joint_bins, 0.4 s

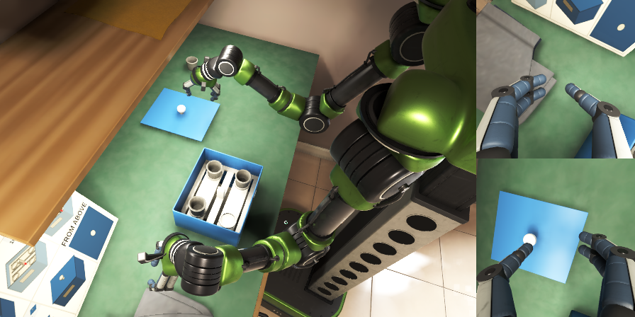R joints -14 18 102 -1 -72 158, 649 -116 119, 23 -20 -95, -86 -50 -10, 71, tips 0 -45 145, 12 44 147, -12 43 147. L joints 54 -1 130 47 -105 88, 399 498 141, 36 31 -88, 64 -77 -1, 30, tips 0 24 145, 12 -23 147, -12 -23 146. Torso joints 588. Base. Camera 183 618 934, 21 -54 -81, -88 -47 9

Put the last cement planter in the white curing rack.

160 148 87 142 157 129 146 128 128 128 128 128 128 128 128 128 128 128 128 128 128 128 59 128 128 128 128 128 128 128 128 128 128 128 128 128
